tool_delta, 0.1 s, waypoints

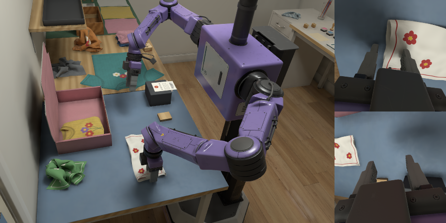R -114 758 1065, -10 94 -34, -33 29 90, 58. L 4 874 666, -1 100 2, -29 -2 96, 46. Base. Camera 896, 5 64 76, 100 -7 0

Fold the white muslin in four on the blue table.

R500500500500500499500 L499500511500500500500 B500500499
